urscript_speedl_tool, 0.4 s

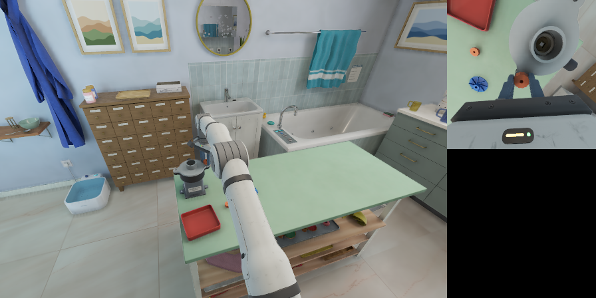R -89 597 783, -1 100 0, -80 0 59, 29. Camera 1598, 0 55 83, 100 0 0

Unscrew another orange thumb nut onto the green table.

speedl(in_tool([0.000, 0.002, 0.000, 0.01, 0.00, -1.58]), a=5)
rq_move(255)
